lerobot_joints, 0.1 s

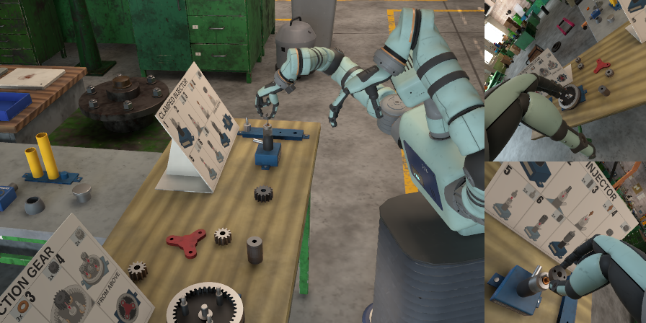R joints 101 94 -49 119 125 -128 123, 514 -329 166, 0 0 -100, 85 -52 0, 12, tips 13 23 104, 13 57 105, 6 38 53. L joints 160 73 -74 94 163 -142 114, 424 171 393, 0 0 -100, -100 0 0, 81, tips 13 10 103, 18 -89 104, 3 -90 105. Torso joints 104. Base. Camera 780 1052 880, -11 -84 -53, -99 16 -5
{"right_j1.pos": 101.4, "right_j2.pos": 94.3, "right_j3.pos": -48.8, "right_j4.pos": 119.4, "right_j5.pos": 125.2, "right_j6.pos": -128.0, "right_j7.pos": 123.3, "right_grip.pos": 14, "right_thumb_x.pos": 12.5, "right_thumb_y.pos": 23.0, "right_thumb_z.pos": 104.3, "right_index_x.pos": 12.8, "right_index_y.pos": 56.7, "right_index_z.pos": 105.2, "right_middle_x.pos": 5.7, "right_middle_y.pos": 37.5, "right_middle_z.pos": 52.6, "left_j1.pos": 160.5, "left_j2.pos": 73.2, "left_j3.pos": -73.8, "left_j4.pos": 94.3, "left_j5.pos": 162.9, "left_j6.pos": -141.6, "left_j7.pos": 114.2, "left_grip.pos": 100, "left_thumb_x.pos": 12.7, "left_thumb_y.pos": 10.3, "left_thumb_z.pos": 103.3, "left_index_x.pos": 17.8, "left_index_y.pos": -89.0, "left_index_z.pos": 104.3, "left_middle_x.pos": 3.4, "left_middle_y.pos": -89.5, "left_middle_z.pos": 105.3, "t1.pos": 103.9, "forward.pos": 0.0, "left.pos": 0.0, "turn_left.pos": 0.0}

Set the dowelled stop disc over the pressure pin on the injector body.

{"right_j1.pos": 100.5, "right_j2.pos": 94.7, "right_j3.pos": -48.8, "right_j4.pos": 120.6, "right_j5.pos": 123.7, "right_j6.pos": -126.8, "right_j7.pos": 123.9, "right_grip.pos": 0, "right_thumb_x.pos": 13.1, "right_thumb_y.pos": 32.5, "right_thumb_z.pos": 102.1, "right_index_x.pos": 14.1, "right_index_y.pos": 46.9, "right_index_z.pos": 102.8, "right_middle_x.pos": 5.7, "right_middle_y.pos": 37.5, "right_middle_z.pos": 52.5, "left_j1.pos": 160.5, "left_j2.pos": 73.2, "left_j3.pos": -73.8, "left_j4.pos": 94.3, "left_j5.pos": 162.9, "left_j6.pos": -141.6, "left_j7.pos": 114.2, "left_grip.pos": 100, "left_thumb_x.pos": 12.7, "left_thumb_y.pos": 10.3, "left_thumb_z.pos": 103.3, "left_index_x.pos": 17.8, "left_index_y.pos": -89.0, "left_index_z.pos": 104.3, "left_middle_x.pos": 3.4, "left_middle_y.pos": -89.5, "left_middle_z.pos": 105.3, "t1.pos": 103.8, "forward.pos": 0.2, "left.pos": 0.1, "turn_left.pos": 0.0}
